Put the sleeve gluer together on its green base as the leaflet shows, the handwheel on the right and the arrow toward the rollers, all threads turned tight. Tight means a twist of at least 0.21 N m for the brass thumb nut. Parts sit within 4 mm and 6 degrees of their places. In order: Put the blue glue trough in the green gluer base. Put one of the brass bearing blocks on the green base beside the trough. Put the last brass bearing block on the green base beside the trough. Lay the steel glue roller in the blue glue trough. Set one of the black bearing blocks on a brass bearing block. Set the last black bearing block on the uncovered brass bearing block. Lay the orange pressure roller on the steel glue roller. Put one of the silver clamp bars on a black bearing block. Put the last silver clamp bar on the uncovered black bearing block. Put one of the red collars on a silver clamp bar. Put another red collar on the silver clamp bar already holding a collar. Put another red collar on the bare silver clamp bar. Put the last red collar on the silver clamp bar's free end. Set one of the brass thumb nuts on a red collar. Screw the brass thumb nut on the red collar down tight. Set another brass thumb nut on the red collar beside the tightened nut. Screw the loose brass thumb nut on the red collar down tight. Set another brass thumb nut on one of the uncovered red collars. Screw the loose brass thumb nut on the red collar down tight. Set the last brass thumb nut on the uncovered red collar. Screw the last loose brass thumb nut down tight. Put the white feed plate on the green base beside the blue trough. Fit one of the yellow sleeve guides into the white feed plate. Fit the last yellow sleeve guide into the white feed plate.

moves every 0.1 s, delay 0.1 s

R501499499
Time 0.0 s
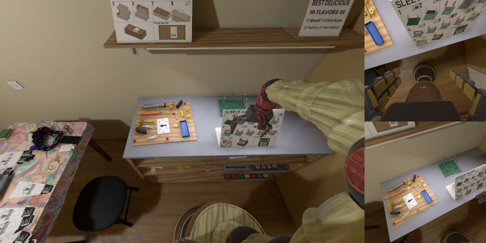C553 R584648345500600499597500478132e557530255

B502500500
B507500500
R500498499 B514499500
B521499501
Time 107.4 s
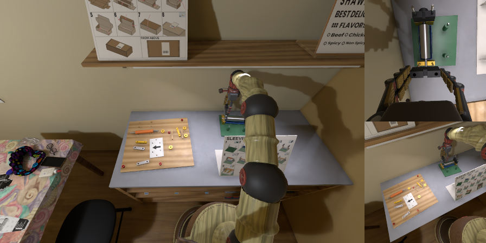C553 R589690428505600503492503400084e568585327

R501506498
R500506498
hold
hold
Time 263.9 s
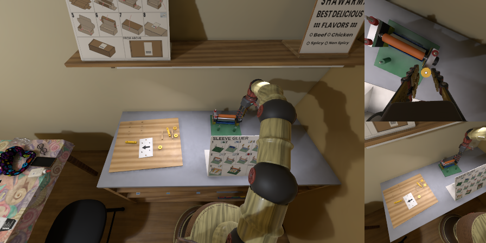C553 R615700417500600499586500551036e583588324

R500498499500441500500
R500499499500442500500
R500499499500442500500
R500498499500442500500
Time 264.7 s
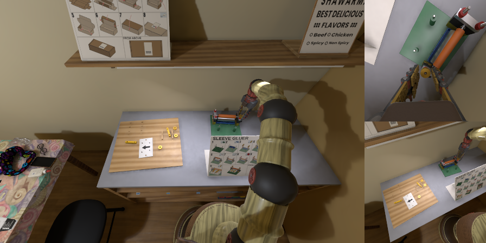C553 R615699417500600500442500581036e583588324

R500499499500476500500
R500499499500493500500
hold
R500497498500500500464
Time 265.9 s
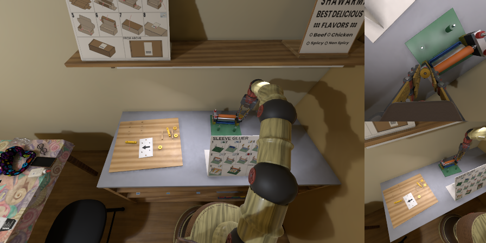C553 R615699417500600500419500559029e583588324

R499498499500535500500
R500498499500551500500
R500498499500557500500
R500498498500558501500
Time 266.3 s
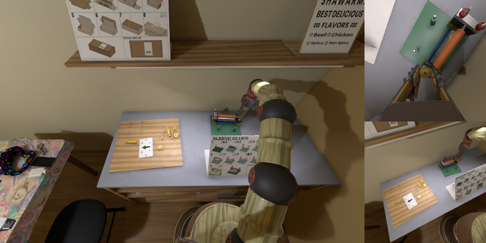C553 R615700417500600499458500591029e582588324

R500498498501559501500
R500498497500559500500
R500498497500558500500
R500498497500558501500
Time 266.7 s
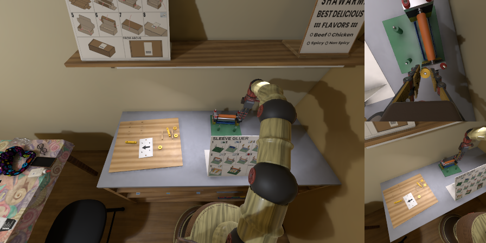C553 R615700417500600500539500592029e582588324

R500498496500559501500
R500498496500559501500
R499498496500558500500
R499498495499558501500
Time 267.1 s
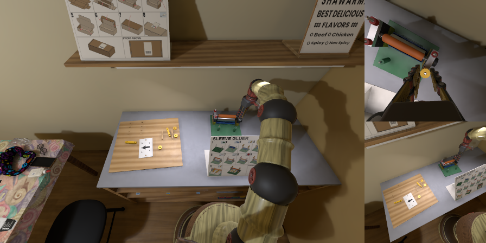C553 R615700417500600501594500535029e582588324

R499498495499559501500
R498498495499559501500
R498498497500558501500
R498498498500558501500
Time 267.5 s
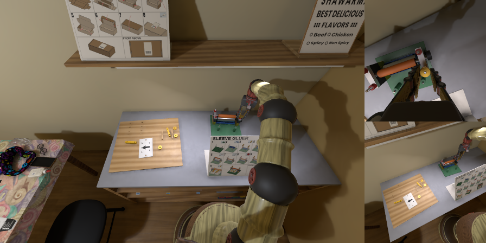C553 R615700417501600500589500455027e582588324

R499498498500559501500
R499498498500559501500
R499498498500558501500
R499498498501558501500
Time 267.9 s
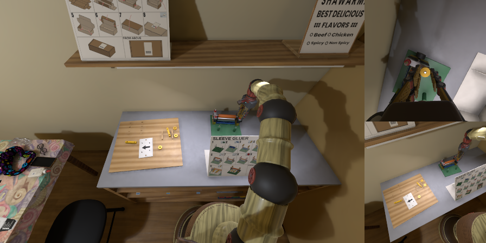C553 R615700417501600499527499404027e582588324

R499498497501559501500
R499498497501559501500
R499498497501559501500
R499498497501558501500
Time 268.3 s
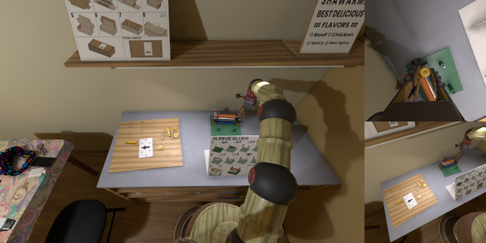C553 R615700417500600499448500414027e582588324

R499498496501558501500
R499498496500559501500
R499498496500559501500
R498498496500546501500
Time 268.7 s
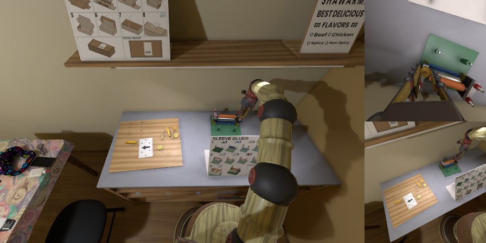C553 R615700417500600500402500480027e582588324

R498498496499524501500
hold
R498498496499501500500
hold
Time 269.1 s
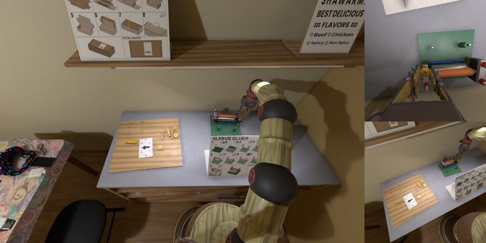C553 R615700417500600501401500511027e582588324

hold
hold
R498498496499499501510
R498498496499499501509
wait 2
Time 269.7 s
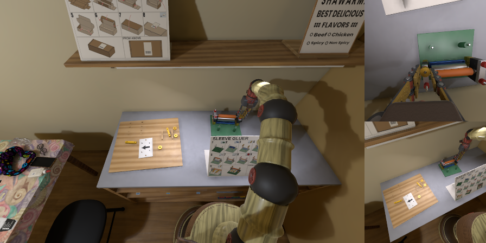C553 R615700417500600501401500512027e582588323

hold
hold
R500499499500500500500
hold
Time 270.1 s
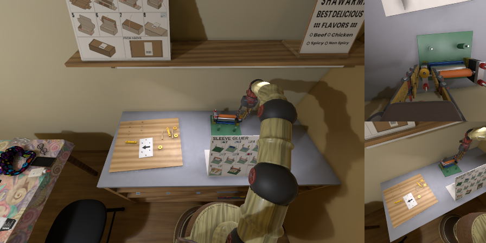C553 R615699417500600500401500511036e583588324

R500499499500488500500
R500498499500466500500
R500498499500449499500
R500498499500442499500
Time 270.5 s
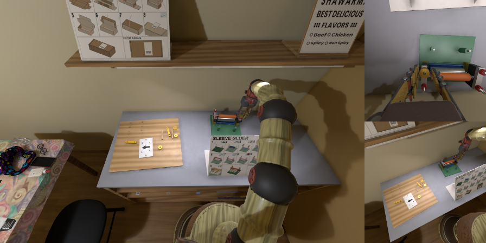C553 R615700417499600500400499491036e583588324

R500498498500441500500
R500498498500441500500
R500498499500442500500
R500498499500442500500
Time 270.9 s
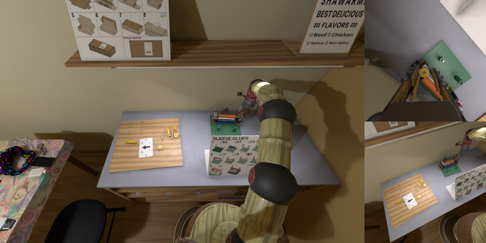C553 R615700417500600500438500421036e583588324

R500498499500442500500
R500498498500442500500
R500498498500441499500
R500498498500441499500
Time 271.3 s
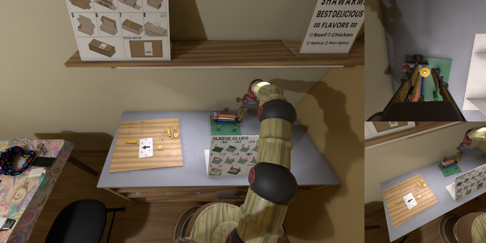C553 R615700417499600499515500401036e583589325

R500498499500442500500
R500498499500442500500
R500499499500442500500
R500498499500441500500
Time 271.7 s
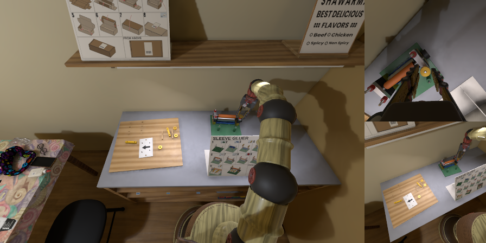C553 R615700417500600499583500444036e583589325

R500498498500441500500
R500498498500442499500
R500498498500442499500
R499498499500442500500
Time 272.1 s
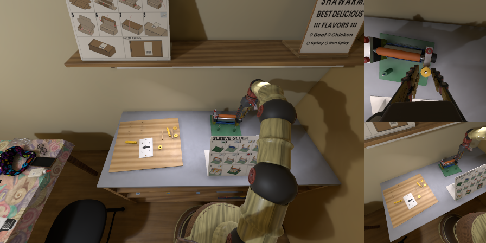C553 R615700417500600499597500523036e583588324

R500498499500442500500
R500499499500442500500
R500498499500441500500
R500498499500441500500
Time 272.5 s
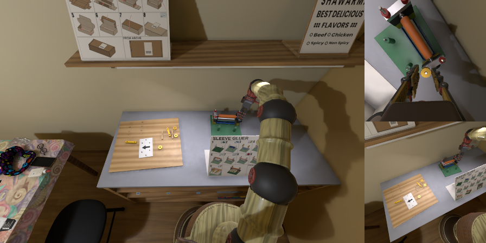C553 R615700417500600499550501587036e583589325

R500498498501442500500
R500498498501442500500
R500498498500442499500
R500498499500441499500
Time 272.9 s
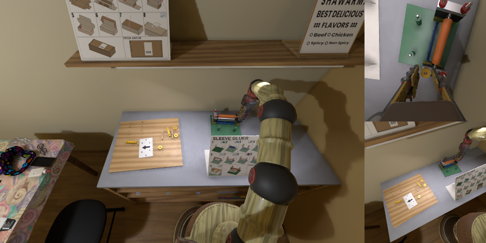C553 R615700417499600500470500595036e583588324

R499499499500454500500
R500498499500476500500
R500498498500493500500
hold
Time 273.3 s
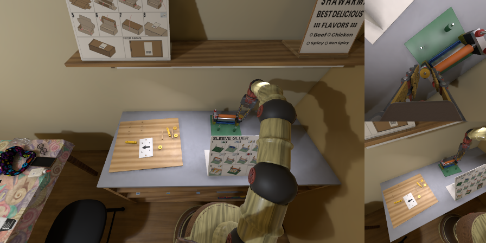C553 R615700417500600499420500560036e583589325

R499498499501500500464
R500498499
hold
hold
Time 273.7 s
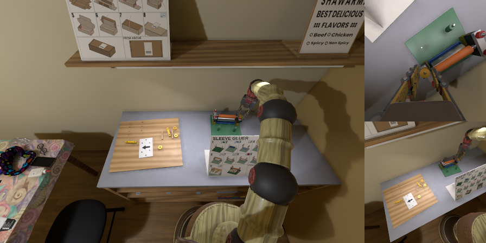C553 R615700417500600500419500559036e582588324

hold
hold
hold
hold
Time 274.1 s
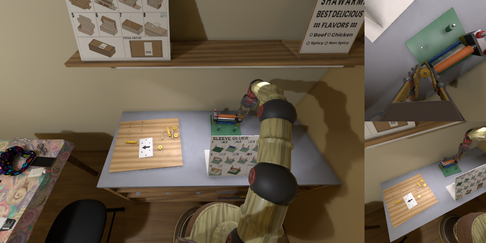C553 R615700417500600500420500559028e583588324

R500499498500513500500
R500499498500534500500
R500499498500551501500
R500499498500557501500
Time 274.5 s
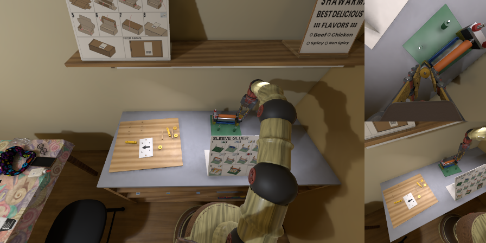C553 R615700417500600500434500575028e583588324

R500499498500559501500
R500499497500559501500
R500499497500559501500
R500499497500558501500
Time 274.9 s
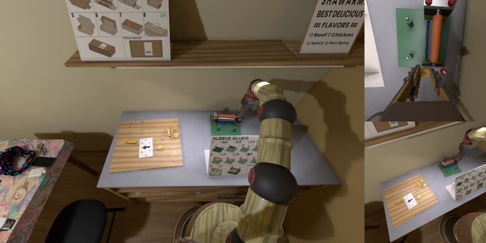C553 R615700417500600500509500600028e583588324

R499499496500558501500
R499499496500558501500
R499499496499559501500
R499499496499559501500
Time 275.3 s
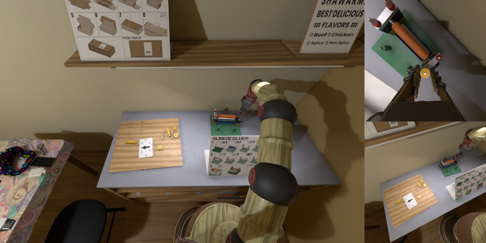C553 R615700417500600501579500562028e582588324

R498499496499559501500
R498499496499558501500
R498499496499558501500
R497499496500558501500
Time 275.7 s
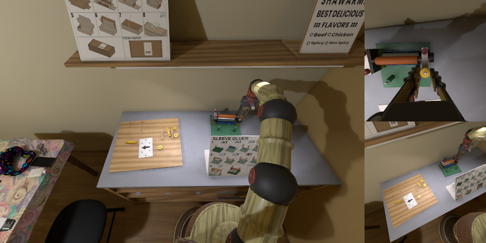C553 R616700417501600500599500484027e582588324

R497499496500559501500
R497499497500559502500
R497499497500558502500
R497499497500558502500
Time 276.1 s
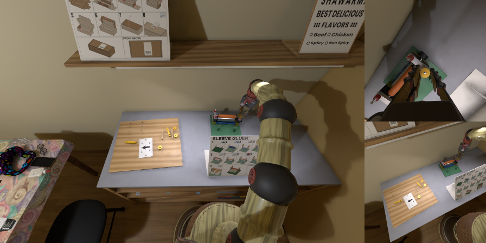C553 R616700417501600500555499417027e582588324

R497499497500559501500
R497499498500559501500
R497499498500558501500
R497499498501558501500
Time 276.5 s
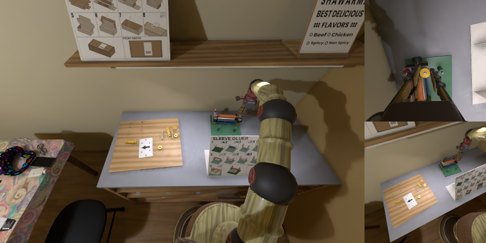C553 R616700417500600499476499403027e582589324

R498499498501558501500
R498499498500559501500
R498499498500559501500
R498499498500559501500
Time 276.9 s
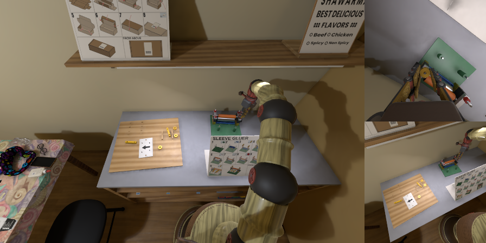C553 R616700417500600500413500451027e582588324

R498499498500546501500
R498499498500524501500
hold
R499499498
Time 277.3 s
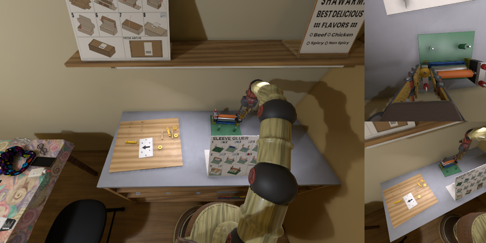C553 R615700417500600500401500511027e582588324

hold
R499499498500500501510
R499499498500500501509
hold
hold
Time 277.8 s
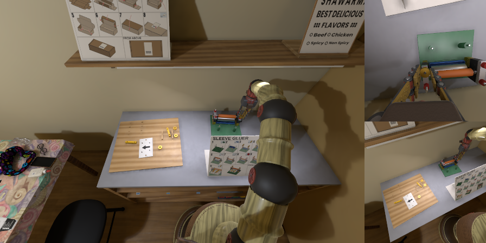C553 R615700417500600500401500512028e582588324

hold
hold
R500497499500487500500
R500498499500466499500
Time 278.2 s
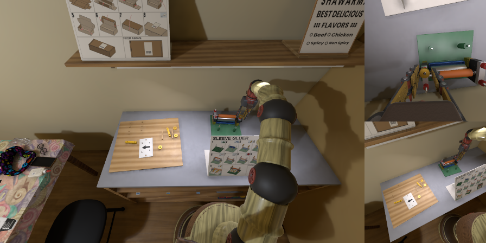C553 R615700417499600500401499511036e583589325

R500498499500449499500
R500498499500443500500
R500498499500442500500
R500498499500442500500
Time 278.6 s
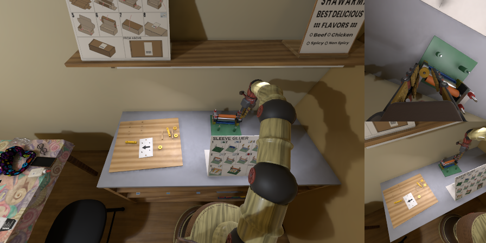C553 R615700417500600499417499444036e583589325

R500498498500442500500
R500498498500443500500
R500498498500443500500
R500498499500442499500
